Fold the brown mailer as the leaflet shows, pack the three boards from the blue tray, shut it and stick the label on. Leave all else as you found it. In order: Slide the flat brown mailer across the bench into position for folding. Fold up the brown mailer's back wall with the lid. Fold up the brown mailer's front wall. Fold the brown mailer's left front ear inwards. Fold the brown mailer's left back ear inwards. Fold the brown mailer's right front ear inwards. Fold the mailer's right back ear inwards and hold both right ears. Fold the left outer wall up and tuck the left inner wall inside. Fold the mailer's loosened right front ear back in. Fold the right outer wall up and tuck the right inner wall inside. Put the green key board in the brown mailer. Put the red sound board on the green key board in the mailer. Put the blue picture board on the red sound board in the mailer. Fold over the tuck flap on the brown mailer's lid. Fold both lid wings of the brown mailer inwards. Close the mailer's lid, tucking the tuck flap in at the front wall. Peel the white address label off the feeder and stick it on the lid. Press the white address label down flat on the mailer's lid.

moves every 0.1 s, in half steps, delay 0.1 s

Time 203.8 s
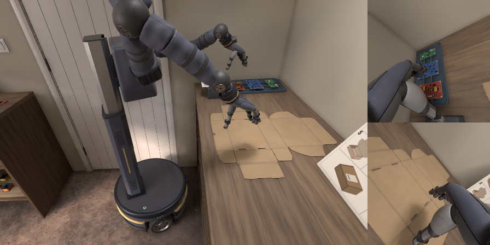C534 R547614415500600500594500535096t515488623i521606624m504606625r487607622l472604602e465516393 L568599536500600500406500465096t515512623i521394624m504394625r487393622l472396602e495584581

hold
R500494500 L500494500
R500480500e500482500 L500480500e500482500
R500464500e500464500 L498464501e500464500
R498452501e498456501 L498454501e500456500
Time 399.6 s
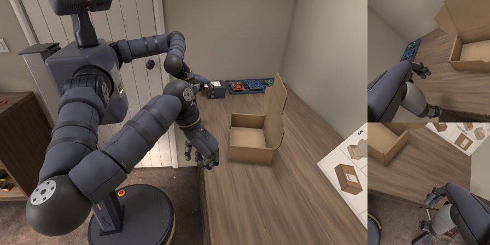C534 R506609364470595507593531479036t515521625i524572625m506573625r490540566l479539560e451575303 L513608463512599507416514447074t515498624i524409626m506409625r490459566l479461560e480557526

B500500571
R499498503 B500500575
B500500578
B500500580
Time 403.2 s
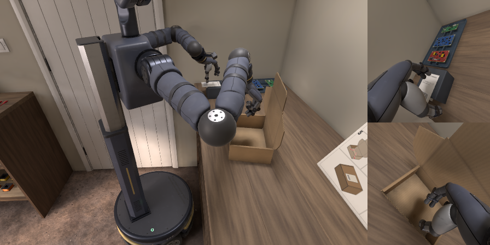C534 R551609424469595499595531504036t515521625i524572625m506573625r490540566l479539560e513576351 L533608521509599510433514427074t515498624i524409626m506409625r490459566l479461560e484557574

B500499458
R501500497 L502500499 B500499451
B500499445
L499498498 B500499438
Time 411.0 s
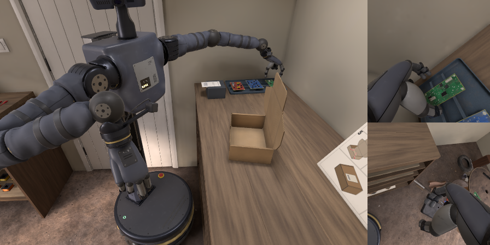C534 R462609340482595526554531422036t515521625i524572625m506573625r490540566l479539560e380576334 L636627569500600507400500499074t515498624i524409626m506409625r490459566l479461560e534564560

L500498500e506486494
Re500502500 Le504486495
hold
Le505484492
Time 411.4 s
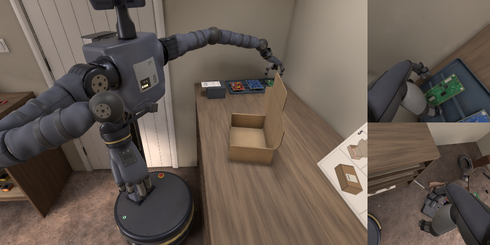C534 R462609340482595526554531422036t515521625i524572625m506573625r490540566l479539560e380576334 L636628569500600507400500499074t515498624i524409626m506409625r490459566l479461560e535560559

hold
hold
hold
L499504503t500499500m500501500
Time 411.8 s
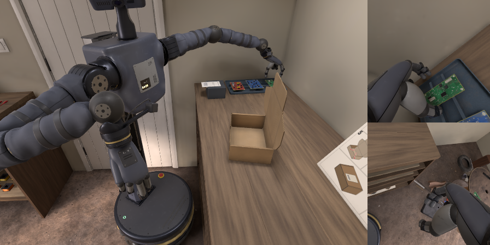C534 R462609340482595526554531422036t515521625i524572625m506573625r490540566l479539560e380576333 L636627568500600507400500499074t515498624i524409626m506409625r490459566l479461560e536558558

L500524504t500497500i500501500
L500544504500502500500t500488500i499506500m500506500r500500499l500500499
Re500502500 L501546502t500498500i500501500m500501500r500501500l501500500e508528490
L503536501t500489500i499506500m500507500r500500499l500500499e505526492
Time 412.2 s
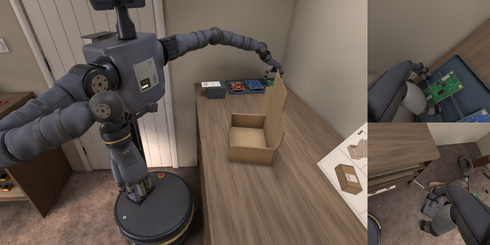C534 R462609340482595526554531422036t515521625i524572625m506573625r490540566l479539560e380576333 L637635569500600507400500500063t516490625i524412626m506412625r490459565l479461559e538562556

L498528501t499503500i500501500m500501500r500500501l500500501e504520495
L498524501e504516495
L498514501
hold
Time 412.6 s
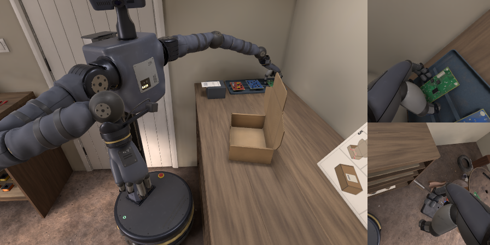C534 R462609340482595526554531422036t515521625i524572625m506573625r490540566l479539560e380576333 L636640569500600507400500500064t515493625i523413626m506414625r490459566l479461560e538566555

L500500500
hold
Lt500497500i500504500m500504500
Lt500490500i500510500m500505500
Li500505500m500505500
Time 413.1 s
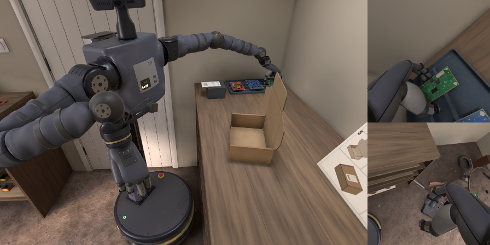C534 R462609340482595526554531422036t515521625i524572625m506573625r490540566l479539560e380576333 L636640569500600507400500500058t515490625i523418626m506417625r490459566l479461560e538566555

Lt500497500i500505500m500505500
Lt500498500i500503500m500505500
Li500502500m500501500l500500499
Lt501497500i500502500r500500498l500500498
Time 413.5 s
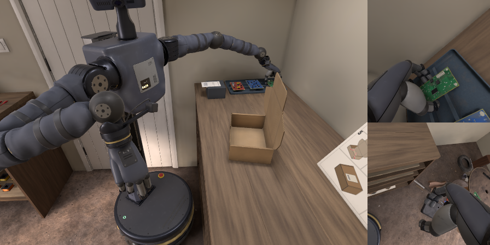C534 R462609340482595526554531422036t515521625i524572625m506573625r490540566l479539560e380576333 L636640569500600507400500500049t515485625i524422626m506421625r490459566l479461560e538566555

Lt501496500i500502500m500501500r500500497l501500497
Lm500501500
Li500503500m500502500r500500497l500499498
Lt500496499i500504499
L500496500
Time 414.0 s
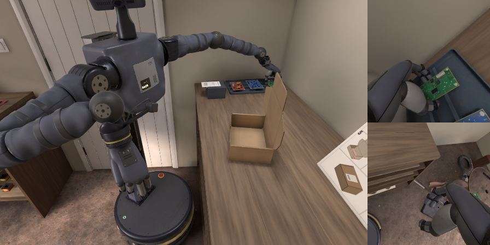C534 R462609340482595526554531422036t515521625i524572625m506573625r490540566l479539560e380576333 L637640569500600507400500500047t515484625i524423626m506422625r490459562l479460556e538566555

L500484500
L500466500
L499444498
L493428493
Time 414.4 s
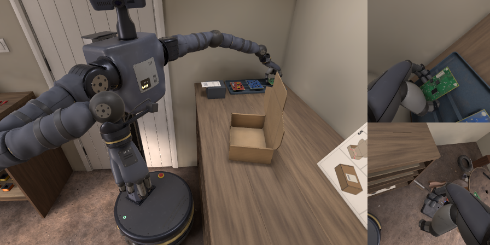C534 R463609340482595526554531422036t515521625i524572625m506573625r490540566l479539560e380576333 L637635569500600507400500500047t515485624i524423625m506422625r491460562l478460556e538564556

L476434470498502501500
L456450445
L442470428498504501500
L435484420
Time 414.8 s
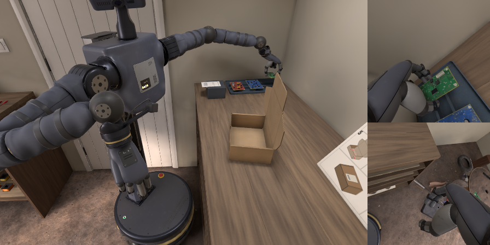C534 R462609340482595526554531422036t515521625i524572625m506573625r490540566l479539560e380576333 L630622561500600506400500501047t515485624i524423625m506422625r491460562l478460556e529560565

L433492417498504501500
L434494414
L432494415498504501500
L431494413498504501500
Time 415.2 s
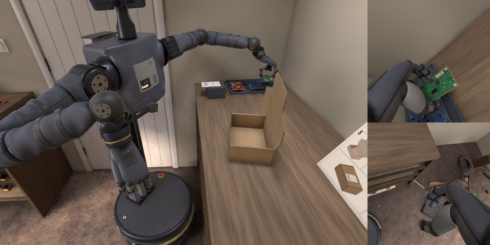C534 R462609340482595526554531422036t515521625i524572625m506573625r490540566l479539560e380576333 L616620543501600506400501503047t515485624i524423625m506422625r491460562l478460556e518564573

L431494413497504502500
L432496415498504504500
L432496415498504504500
L432494415498504501500
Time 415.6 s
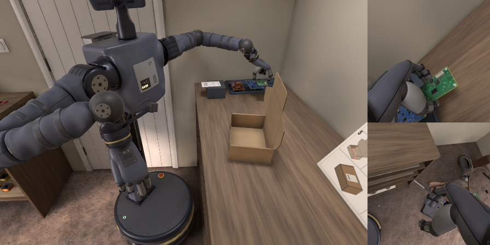C534 R462609340482595526554531422036t515521625i524572625m506573625r490540566l479539560e380576333 L601619524501600505400500506047t515485624i524423625m506422625r491460562l478460556e514565575

L432494415498504501500
L434494414498504501500
L435494416498504501500
L435494416497504502500
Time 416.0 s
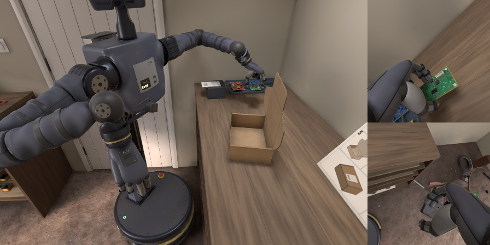C534 R462609340482595526554531422036t515521625i524572625m506573625r490540566l479539560e380576333 L584617503501600503400501509047t515485624i524423625m506422625r491460562l478460556e517564574

L436494413497504502500
L439494411499504503500
L449494407499506503500e566468444
L455496403498506501500e575458427
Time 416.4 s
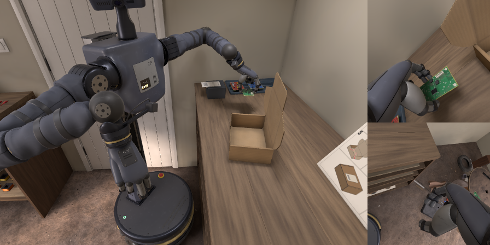C534 R462609340482595526554531422036t515521625i524572625m506573625r490540566l479539560e380576333 L571616483500600502401500512047t515485624i524423625m506422625r491460562l478460556e529559565

L465498399e578456418
L473500397498504501500
L479498395497506502500
L482498393
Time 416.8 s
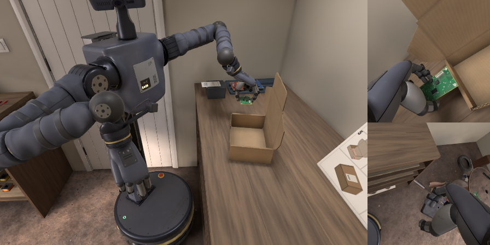C534 R462609340482595526554531422036t515521625i524572625m506573625r490540566l479539560e380576333 L565615464500600501401500515047t515485624i524423625m506422625r491460562l478460556e542552550

L482500393498504501500e551480385
L484500392497506499500e538478384
L485500394497506499500
L485504401497504499500
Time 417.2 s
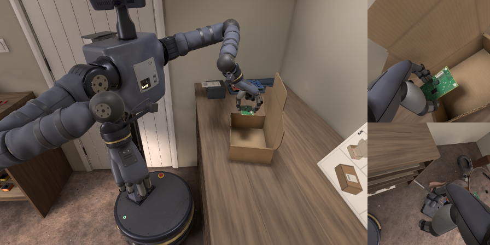C534 R462609340482595526554531422036t515521625i524572625m506573625r490540566l479539560e380576333 L561615437500600500402500519047t515485624i524423625m506422625r491460562l478460556e554547519

L488526420
L492548446498502501500
L496562474e506532465
L500568493e504532481
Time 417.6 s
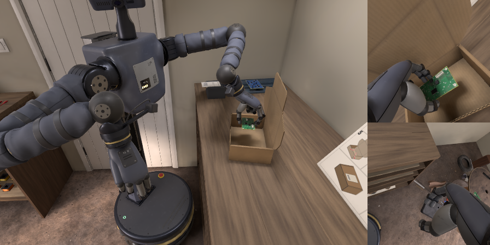C534 R462609340482595526554531422036t515521625i524572625m506573625r490540566l479539560e380576333 L559625424499600499402499520047t515485624i524423625m506422625r491460562l478460556e557552504

L500570500e503538486
L500568500e504538491
L498552501e502526492
L501534502
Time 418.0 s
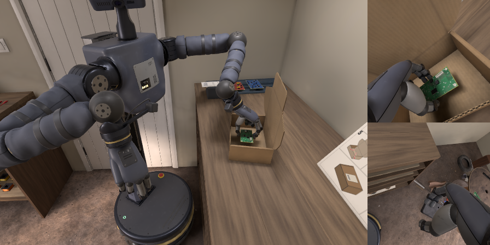C534 R462609340482595526554531422036t515521625i524572625m506573625r490540566l479539560e380576333 L559638424499600499402499520047t515485624i524423625m506422625r491460562l478460556e557558502

L499526503
L498520501
L500512500
hold
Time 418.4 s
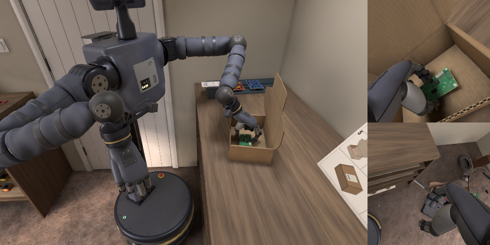C534 R462609340482595526554531422036t515521625i524572625m506573625r490540566l479539560e380576333 L559643424499600499402500521047t515485624i524423625m506422625r491460562l478460556e557562501

hold
Lt501497500i499502500
Lt500499500i500501500
Lt500501500i500499500m500499500
Lt500502500i500498500m500498500
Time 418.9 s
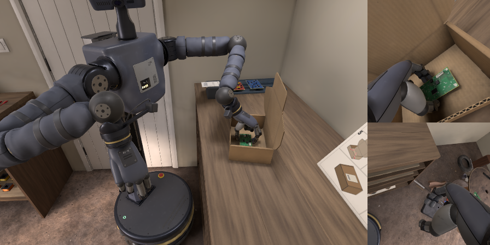C534 R462609340482595526554531422036t515521625i524572625m506573625r490540566l479539560e380576333 L559643424499600499402500520047t515485624i524423625m506422625r491460562l478460556e557562501

Lt500503500i500496500m500496500
Lt500504500i500495500m500495500
Lm500495500
Li500498500m500496500
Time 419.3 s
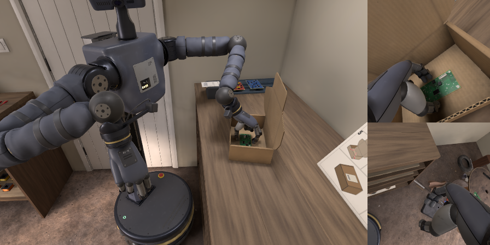C534 R462609340482595526554531422036t515521625i524572625m506573625r490540566l479539560e380576333 L559643424499600499402500520055t515489624i524418625m506418625r491460562l478460556e557562501

Lm500497500
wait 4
Lm500500501
hold
L501500502
hold
hold
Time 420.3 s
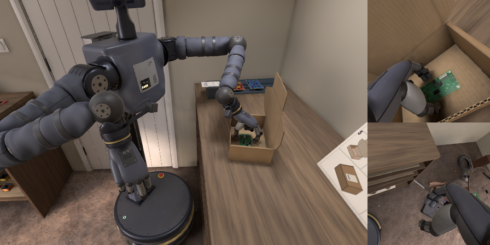C534 R462609340482595526554531422036t515521625i524572625m506573625r490540566l479539560e380576333 L559643424499600499402500520058t515490624i524417625m506416625r491460562l478460556e557562501

hold
L500502500e500516507
Lm499500500e499544522
Le495566527
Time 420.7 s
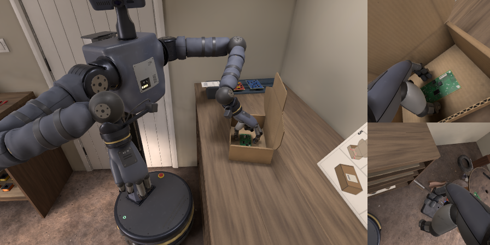C534 R462609340482595526554531422036t515521625i524572625m506573625r490540566l479539560e380576333 L559643424499600499402500521058t515490624i524417625m506416625r491460562l478460556e557566503

Le492570524
Lm500501500e489568524
Le485570521
Le483568518
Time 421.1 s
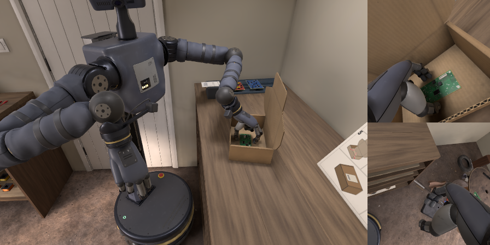C534 R462609340482595526554531422036t515521625i524572625m506573625r490540566l479539560e380576333 L559643424499600499402500520058t515490624i524417625m506416625r491460562l478460556e555581508

Le479568516
Le476568510
Le472566508
Lm501500500e470566505
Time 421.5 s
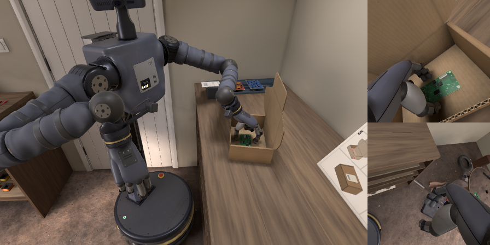C534 R462609340482595526554531422036t515521625i524572625m506573625r490540566l479539560e380576333 L559643424499600499402500520058t515490624i524417625m506416625r491460562l478460556e551592510

L500502500499500498500e471556502
Le482532502
hold
hold
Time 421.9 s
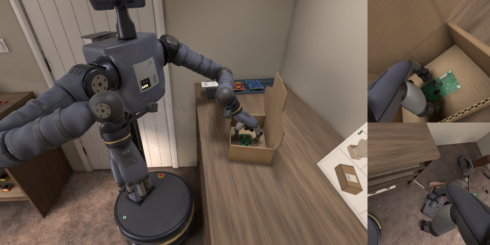C534 R462609340482595526554531422036t515521625i524572625m506573625r490540566l479539560e380576333 L559643424500600498402500520058t515490624i524417625m506417625r491460562l478460556e546603511

L499456498t500503500i500497500m500497500r500500501
L497410499t500511500i500488500m500487500r500500502l500500502
L498390504t500517500i500480500m500480500
L499398513t500516499i500485500r500500502
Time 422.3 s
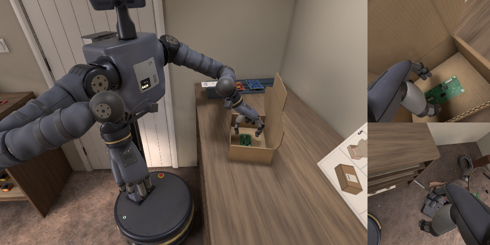C534 R463609340482595526554531422036t515521625i524572625m506573625r490540566l479539560e380576333 L559631424500600498402500520072t515497625i524409626m506409625r491460563l478460557e548600509

L504426545501498502500i500494500r500500502l500500501e515462528
L512456580503496501500i500498500
L515480599503496501500r500500502
L515492606503496501500l501501501
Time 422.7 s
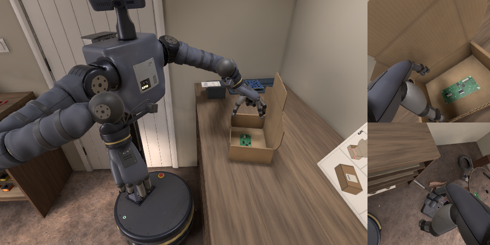C534 R462609340482595526554531422036t515521625i524572625m506573625r490540566l479539560e380576333 L560616436500600499402500519096t515509624i524398625m507396625r491460565l478460559e551592515

L515498606503496501500
L514498605502496499500
L514498605502496499500e453454613
L515498606503496501500e444440611
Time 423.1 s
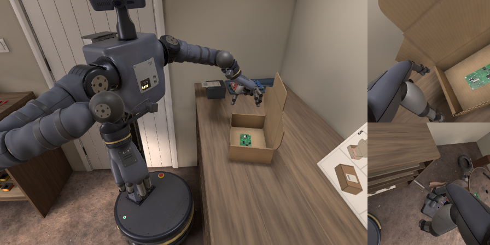C534 R462609340482595526554531422036t515521625i524572625m506573625r490540566l479539560e380576333 L564616463501600500401501515096t515510623i524398626m507396625r491460566l479461559e542585546

L514500609503494501500e433432608
L516502611503494501500e423416603
L515504614503496501500
L517504617502494499500
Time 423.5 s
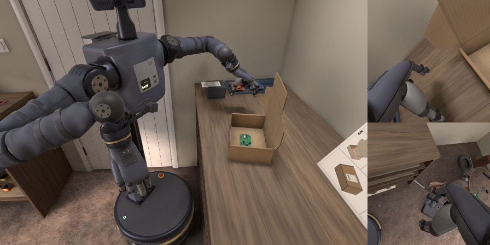C534 R462609340482595526554531422036t515521625i524572625m506573625r490540566l479539560e380576333 L567616484500600502401500512096t515510623i524398626m507396625r491460566l479461559e530572563

L516506620502494499500
L516508622503494501500
L516510622501494502500
L517510621502494499500
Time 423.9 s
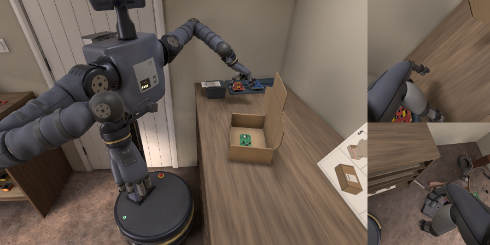C534 R462609340482595526554531422036t515521625i524572625m506573625r490540566l479539560e380576333 L571618514500600504400499507096t515510623i524398626m507396625r491460566l479461559e504545578

L517510621502494499500
L517510621502494499500
L516510622502496499500
L516510622503496501500
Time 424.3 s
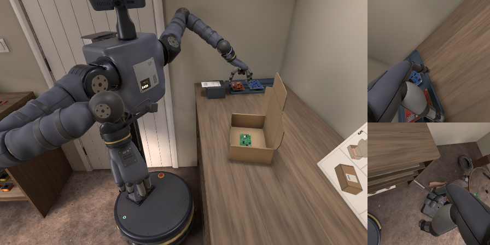C534 R462609340482595526554531422036t515521625i524572625m506573625r490540566l479539560e380576333 L574620537500600505400500504096t515510623i524398626m507396625r491460566l479461559e493536579

L517510621503494501500
L516514615502494499500
L513528591502496499500
L508538561502496499500
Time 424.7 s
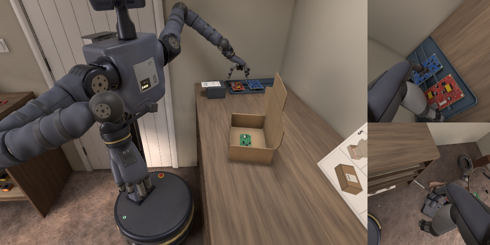C534 R462609340482595526554531422036t515521625i524572625m506573625r490540566l479539560e380576333 L578623563500600506400500500096t515510623i524398626m507396625r491460566l479461559e490529577

L504528528
L503508508
L500498500
hold
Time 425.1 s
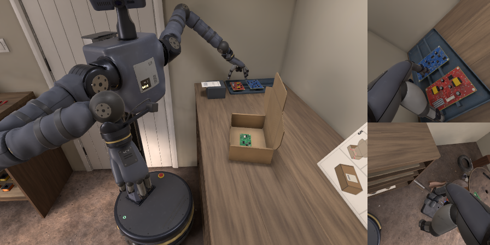C534 R462609340482595526554531422036t515521625i524572625m506573625r490540566l479539560e380576333 L579628569500600507400500499096t515510623i524398626m507396625r491460566l479461559e492531577

hold
hold
L501524502t500495501i499500500m500501500
L500546500t500493502i500499500m500502500r499500498l500500499
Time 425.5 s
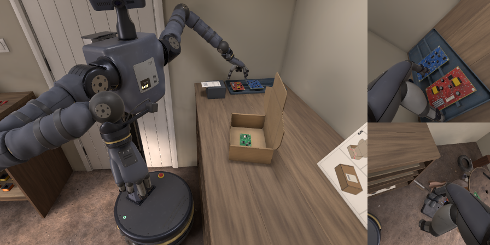C534 R462609340482595526554531422036t515521625i524572625m506573625r490540566l479539560e380576333 L579630569500600507400500499096t515509624i524398626m507396625r491460566l479461559e493532578

L502548499t500497501i500501500m500504500r499500500l500500501
L501536502t500497501i500499500m500502501l499500500
L498528501t500497500m500501500r500500498l500500499
L499524498t500501500i500499500m500501500r501500500l501500500
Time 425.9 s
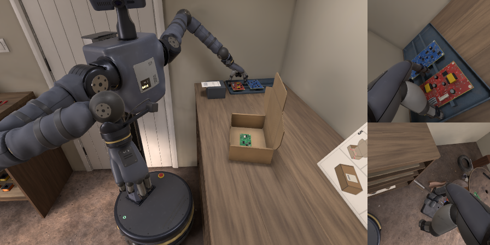C534 R463609340482595526554531422036t515521625i524572625m506573625r490540566l479539560e380576333 L579638569500600507400500499090t515503625i523398625m506399626r490460566l478461559e495539580

L500514500t500499500i500502501m500502500r500500499l501500499
Lm500502500r500500498l500500498
L500500500
Lr500499498l500499498
